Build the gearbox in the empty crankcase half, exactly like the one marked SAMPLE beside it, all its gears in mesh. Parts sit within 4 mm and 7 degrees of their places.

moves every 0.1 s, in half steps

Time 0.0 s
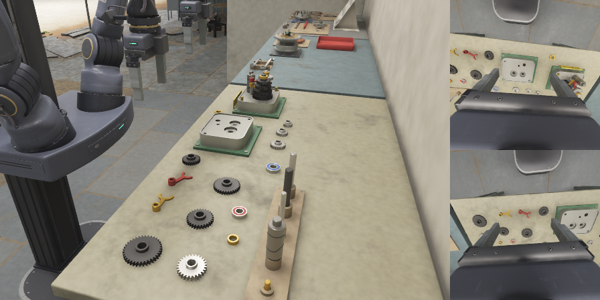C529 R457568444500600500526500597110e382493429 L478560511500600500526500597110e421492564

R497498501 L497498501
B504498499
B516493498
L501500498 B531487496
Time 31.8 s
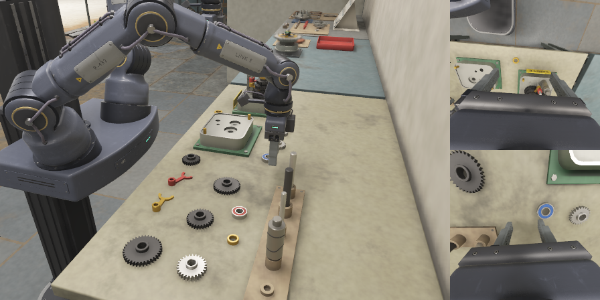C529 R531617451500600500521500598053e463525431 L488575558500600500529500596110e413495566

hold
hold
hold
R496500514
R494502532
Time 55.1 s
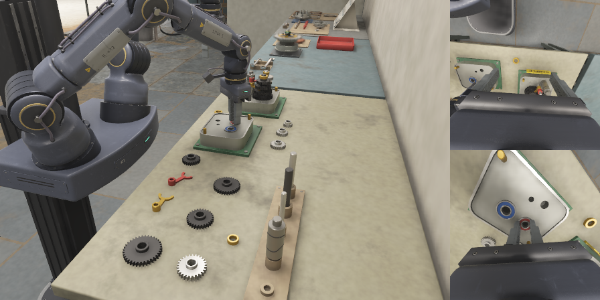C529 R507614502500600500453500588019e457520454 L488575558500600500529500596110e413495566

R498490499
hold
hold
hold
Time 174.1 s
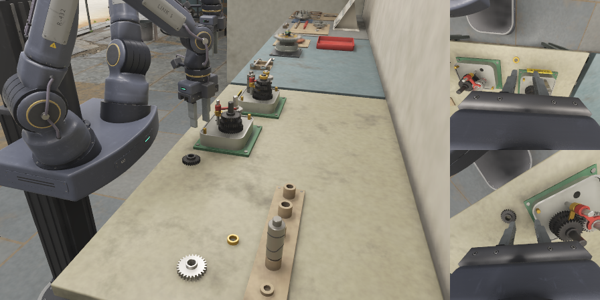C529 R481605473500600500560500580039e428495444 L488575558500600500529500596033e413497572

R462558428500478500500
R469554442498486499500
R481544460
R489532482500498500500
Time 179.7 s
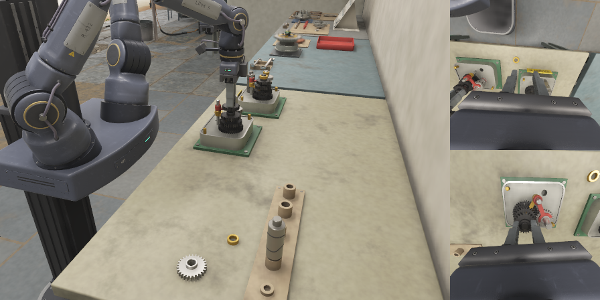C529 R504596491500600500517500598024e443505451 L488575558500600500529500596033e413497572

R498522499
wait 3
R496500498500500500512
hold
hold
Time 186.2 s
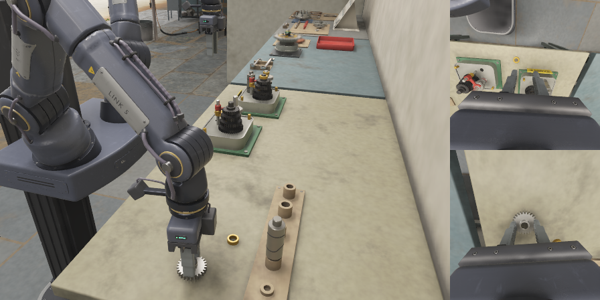C529 R484623366500600500512500599036e433511392 L488575558500600500529500596033e413497572

R497498501
hold
hold
hold
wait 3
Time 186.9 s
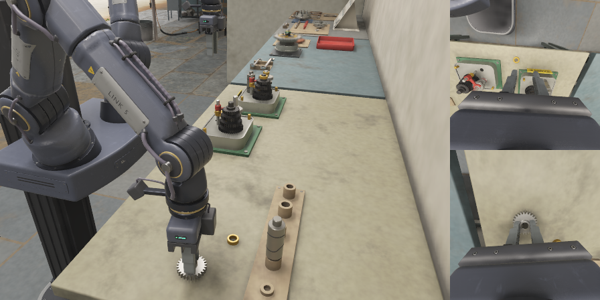C529 R484623366500600500511500599021e433511392 L488575558500600500529500596033e413497572

R498484504
R501468512
R506458540
R510456570
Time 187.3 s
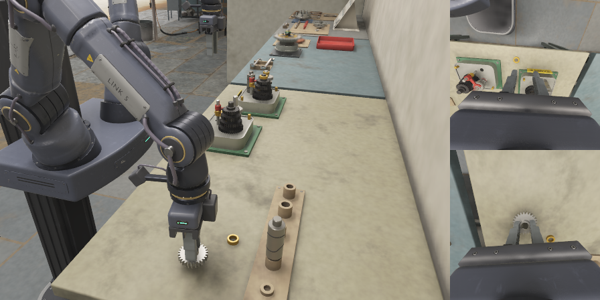C529 R485618371500600500512500599021e431508395 L488575558500600500529500596033e413497572

R514458596500502500500
R515464608
R518468611
R518468611
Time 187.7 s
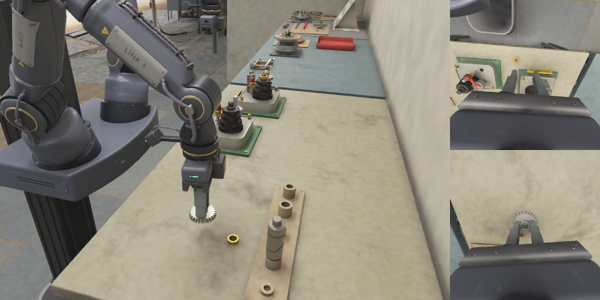C529 R488611390500600499512501599021e430502404 L488575558500600500529500596033e413497572

R517468613503502499500
R516470610
R515470608500502500500
R517470609
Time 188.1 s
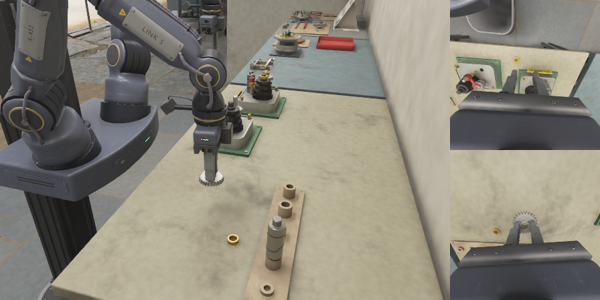C529 R492604415500600500514500599021e430499412 L488575558500600500529500596033e413497572

R515468612e509490552
R517468613502502501500
R518468611
R517470609
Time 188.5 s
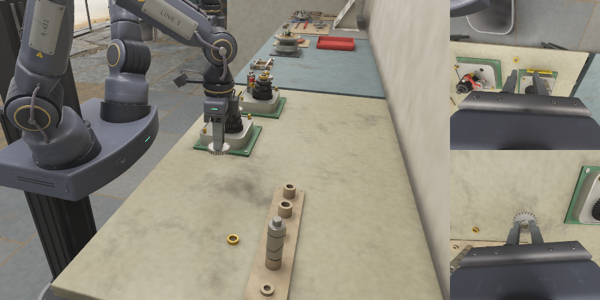C529 R496598438500600500515500599021e432497423 L488575558500600500529500596033e413497572

R516468610501502498500
R516468610
R515468608
R516468610
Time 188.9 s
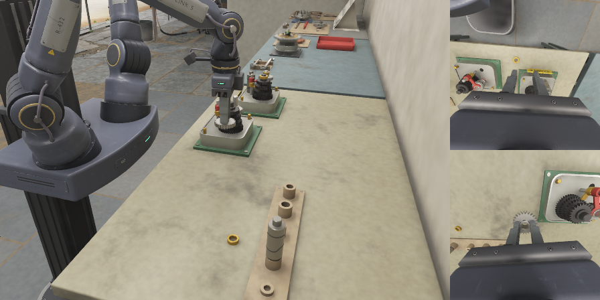C529 R500592461500600500516500599021e435498433 L488575558500600500529500596033e413497572

R517470609
R517470609500502500500
R515474608
R516474610
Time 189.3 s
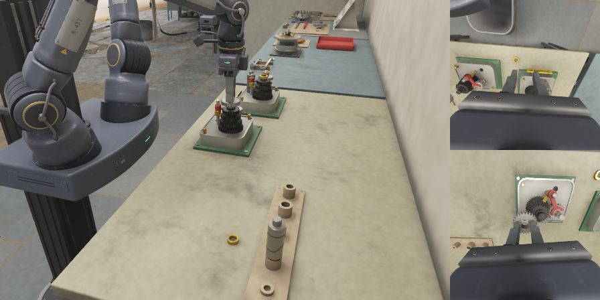C529 R504587484500600499517501599021e439501445 L488575558500600500529500596033e413497572

R516480606
R514486594503502499500
R510498570
R504506544
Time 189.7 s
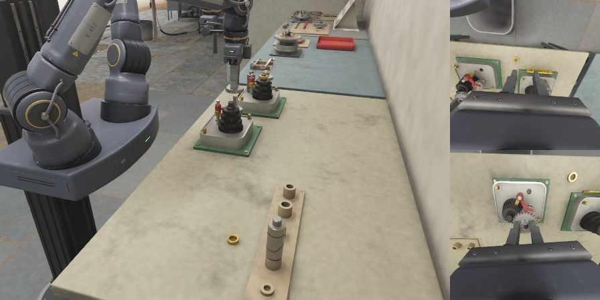C529 R507585501500600500518500598021e444507457 L488575558500600500529500596033e413497572

R500510520
R500508504
R499506497
R497504497
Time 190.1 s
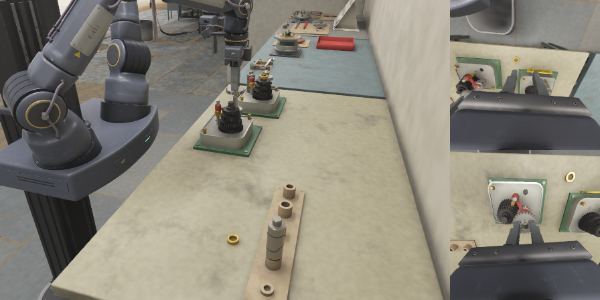C529 R507587503500600501518499598021e445508459 L488575558500600500529500596033e413497572

hold
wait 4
R497498497
hold
hold
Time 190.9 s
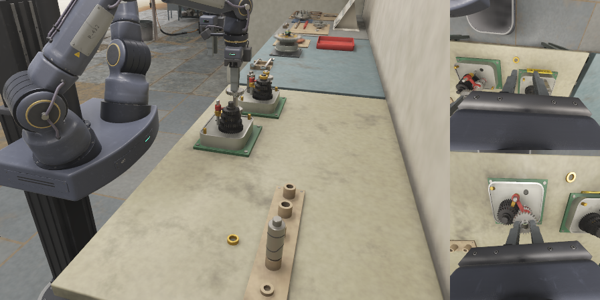C529 R507588503500600500518500598021e445508459 L488575558500600500529500596033e413497572

hold
R500506500
R500516500500498500500
R501524498
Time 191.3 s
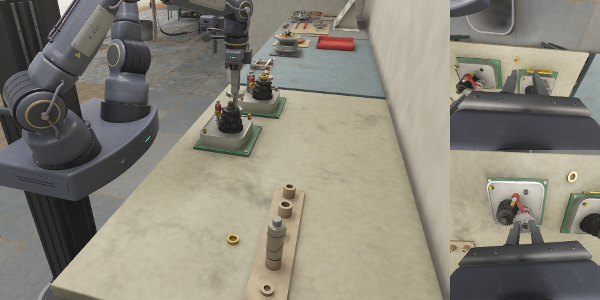C529 R507590503500600500517500599021e445509459 L488575558500600500529500596033e413497572

R499524497
R498524499
R496526498
R496526498
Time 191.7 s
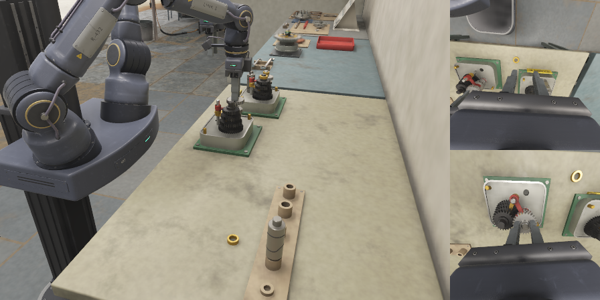C529 R507596503500600500517500599021e447510460 L488575558500600500529500596033e413497572

R498522499
R498512499
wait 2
R496500498500500500512
hold
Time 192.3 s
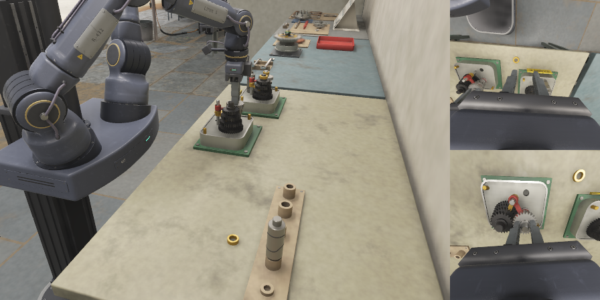C529 R507598503500600500517500599021e447511460 L488575558500600500529500596033e413497572

hold
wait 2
R498498499
hold
hold
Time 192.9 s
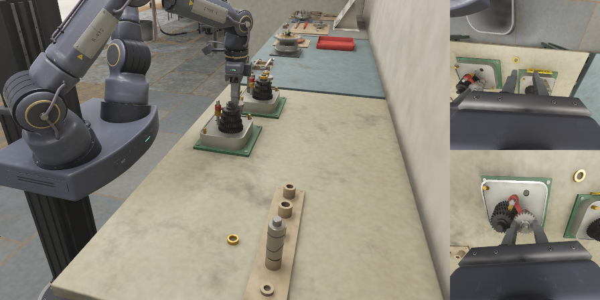C529 R507598503500600500517500599033e447511460 L488575558500600500529500596033e413497572

R498482499 L499514493500500500511
R497464497 L501532487
R490442482 L505562478
R482436461 L511584472
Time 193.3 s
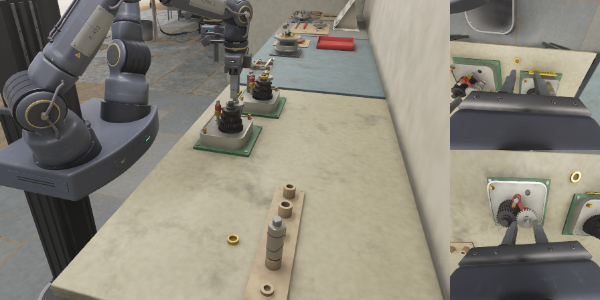C529 R507592502500600500517500599033e445509458 L489582556500600500529500596037e417495569

R470462430500502500500 L511602466
R461498406498504499500 L512608464
R456518392500506500500 L510606467
R452518388500506500500 L511602472
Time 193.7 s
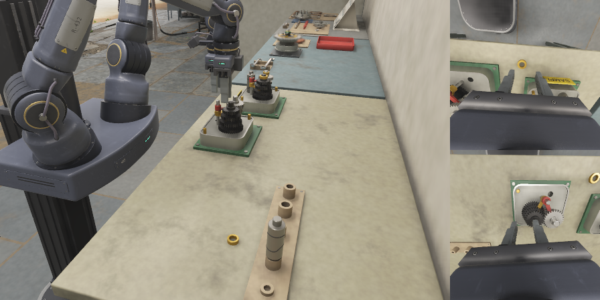C529 R499589482500600501520499598033e438500447 L492607548499600500529500596044e436491556

R452514388 L507580479
R453510391498504499500 L503554488
R454508389 L500532496
R454506389500504500500 L496516498
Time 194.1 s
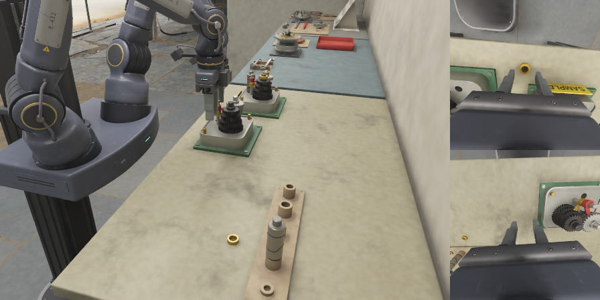C529 R490592459501600500522500598033e428494433 L493618546500600500529500596044e450493548

R455506392500504500500 L496506498
R453508386499506502500 L498504499
R454508389
R453508391500504500500
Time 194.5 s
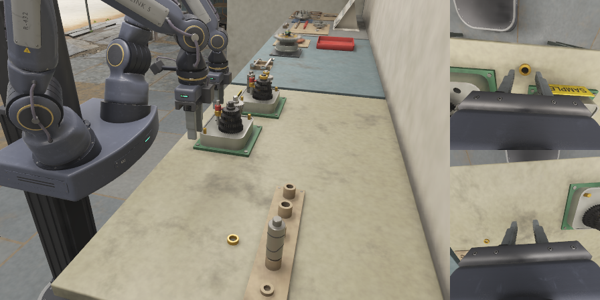C529 R482593439500600500525500597033e418492421 L493619546500600500529500596044e451494547

R455506392500504500500
R454506389498506499500
R455506392 L498498499
R458506404500504500500
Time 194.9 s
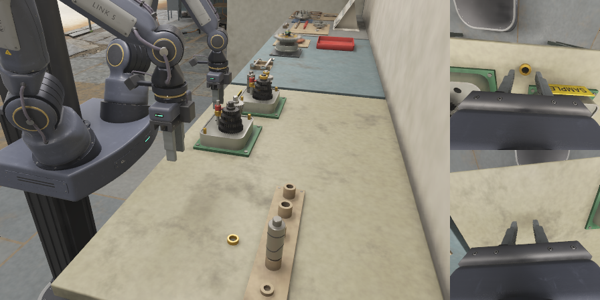C529 R473595417501600500528500596033e408491413 L493619546500600500529500596044e451494547

R467506423499502502500
R477504448
R487502470
R492500483
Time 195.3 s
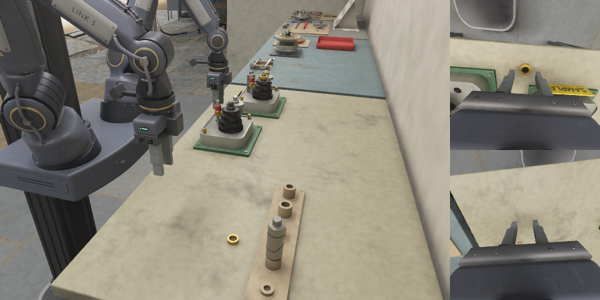C529 R468596404500600500529500596033e404492410 L493619546500600500529500596044e451493547

R495498491
hold
hold
R498500499
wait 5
R498500504
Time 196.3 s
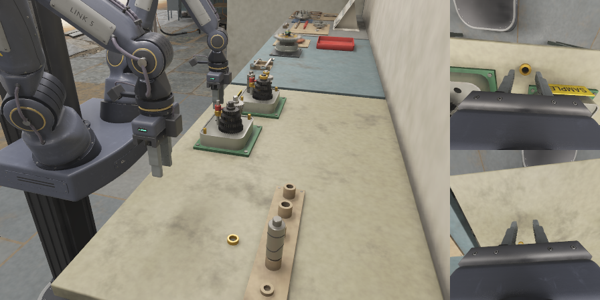C529 R467596403500600500529500596033e404492410 L493619546500600500529500596044e451493547

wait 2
R498498499
hold
L498506499
L497518501
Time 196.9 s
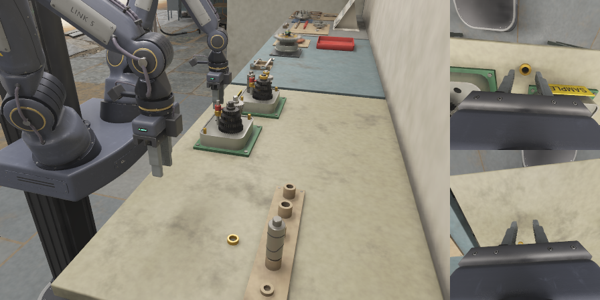C529 R467596404500600500529500596033e404492410 L493619546500600500529500596044e452494547

L497528501
L499532502
L499526502
hold
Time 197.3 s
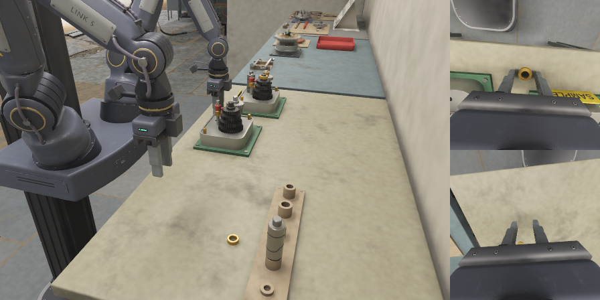C529 R467596404500600500529500596033e404492410 L493625546500600500529500596044e458496545

hold
L498498499
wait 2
L497498501500500500460
L497498501500500500460
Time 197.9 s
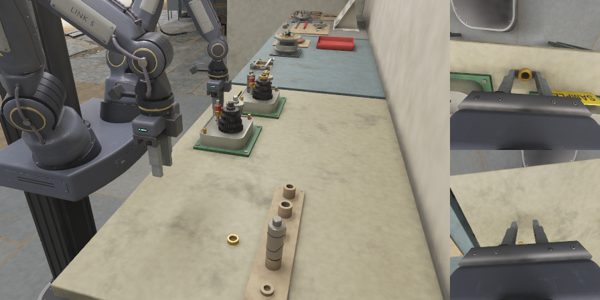C529 R467596404500600500529500596033e404492410 L493625546500600500529500596044e459496545

L497498501500500500460
L500500500
L500500500500500500461
hold
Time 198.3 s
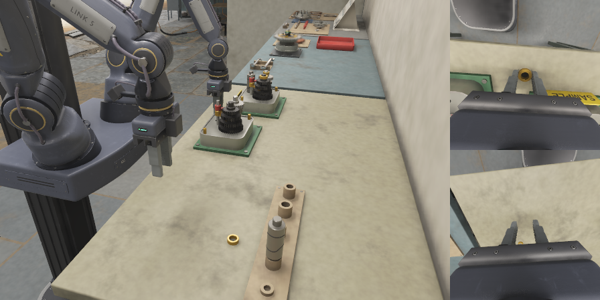C529 R467596404500600500529500596033e404492410 L493625546500600500529500596029e459496545

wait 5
L498486499
L500468496
L502444481
L505428460
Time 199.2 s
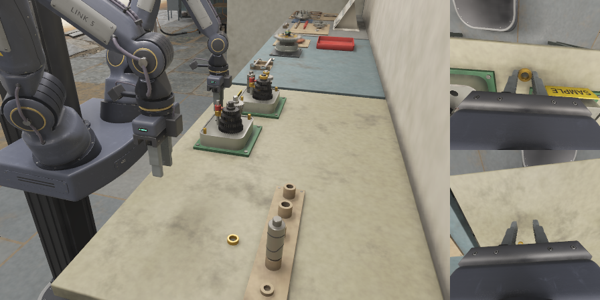C529 R467596404500600500529500596033e404492410 L494620545500600500529500596029e453494546

L508424438
L514428421
L516432411
L516436406
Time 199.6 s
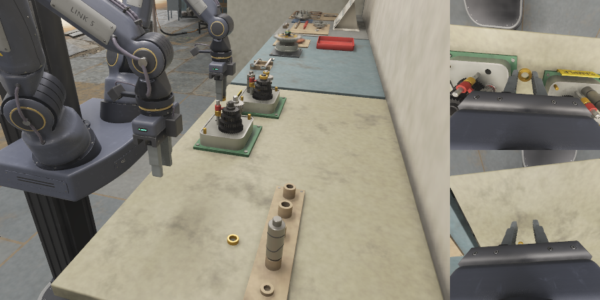C529 R467596404500600500529500596033e404492410 L497604530500600500529500596029e443491547

L514438410
L516438406
L514444405
L516448402e510498450
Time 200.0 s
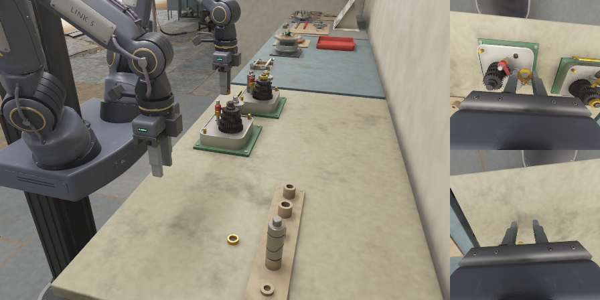C529 R467596404500600500529500596033e404492410 L500592511500600500529500596029e443490542

L515462404
L516476411
L511494437
L507506461
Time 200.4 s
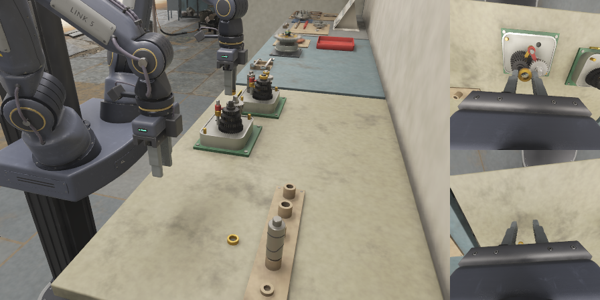C529 R467596403500600500529500596033e404492410 L503587493500600500529500596029e446490531

L501510483
L500510496
L499508502
hold
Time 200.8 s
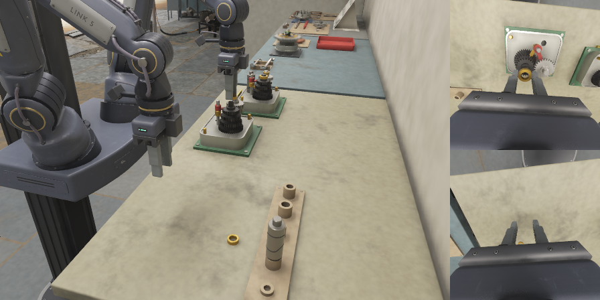C529 R467596404500600500529500596033e404492410 L504589491500600500529500596029e448491529

hold
hold
L497512503
L494524504
L494530504
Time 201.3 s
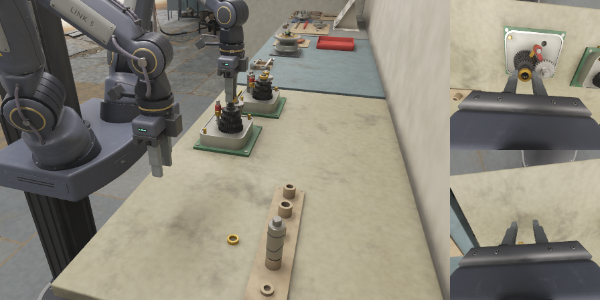C529 R467596404500600500529500596033e404492410 L503592491500600500529500596029e448491528

L497526503
L497516501
L497506501
hold
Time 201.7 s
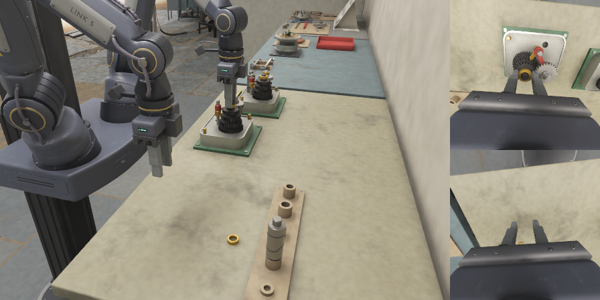C529 R467596404500600500529500596033e404492410 L503595491500600500529500596029e450492527

hold
L497498501
hold
hold
hold
L499500502500500500513
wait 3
L497498501
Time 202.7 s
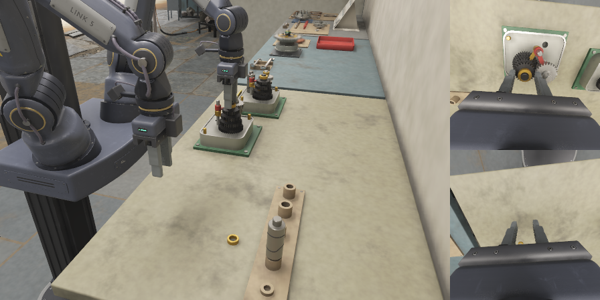C529 R467596404500600500529500596033e404492410 L503596491500600500529500596042e450492526

hold
hold
hold
R505492498500500500505 L499486502
R517490492 L497474507
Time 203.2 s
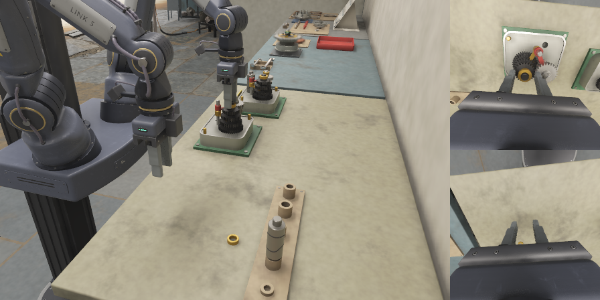C529 R468596403500600500529500596033e404492410 L503595491500600500529500596042e449492527

R540504479 L491464535
R561524466 L485466568
R578538459 L478470591
R587544454 L476472606
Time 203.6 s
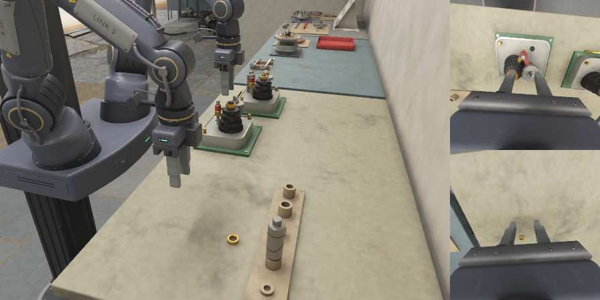C529 R479599397499600500529500596038e417495409 L501588502500600500529500596042e443490538

R588548452 L472474610
R588548450 L472474610
R580550455 L473474608
R567550462 L475474609
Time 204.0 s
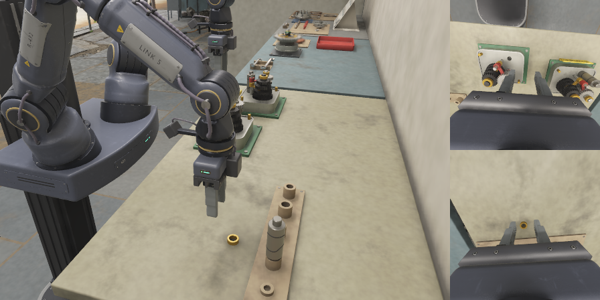C529 R497610387499600500529500596038e436505406 L496583524500600499529501596042e432491557

R544544476 L474474611
R524532487 L473474608
R507520494 L473474602
R501514498 L478478593e454526547
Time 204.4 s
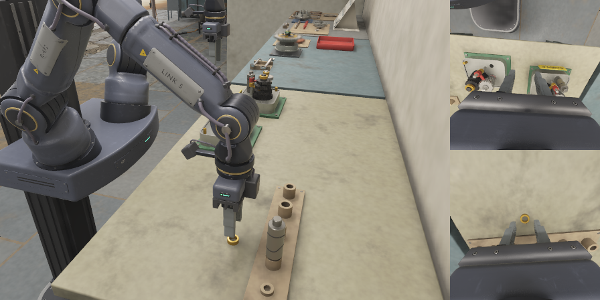C529 R503617384499600500529500596038e444512404 L491578544500600499529501596042e420497572

L483484567
R497504501 L490488542
R498502499 L493492525
L495496515
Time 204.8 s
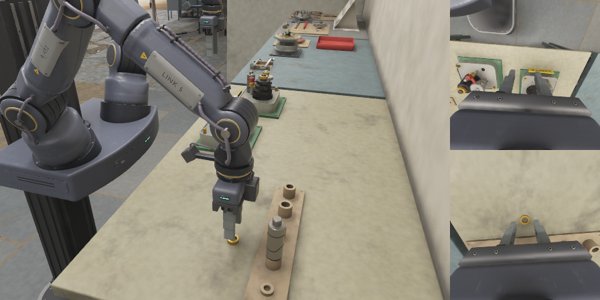C529 R503619384500600500529500596038e444512404 L488575557500600500529500596042e414500577

L497496507
L497496503
L497498501
hold
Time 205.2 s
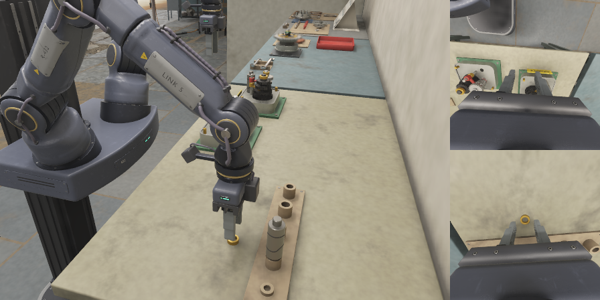C529 R503618384500600500529500596038e444512404 L488575558500600500529500596042e414500577

hold
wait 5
R497512501
R497524501
R497534501
